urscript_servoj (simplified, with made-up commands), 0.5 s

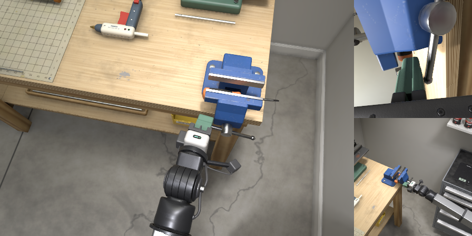R joints 49 97 206 221 -8 -23 -84, 672 -869 82, 58 -76 -28, -20 19 -96, 0. Camera 473 -676 790, 32 -18 -93, -55 -83 -3
servoj([0.8610, 1.6891, 0.206, 0.221, -0.1388, -0.4021, -1.4703])
rq_move(255)

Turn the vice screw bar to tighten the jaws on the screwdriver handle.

servoj([0.8782, 1.6011, 0.203, 0.219, -0.1076, -0.3133, -1.4965])
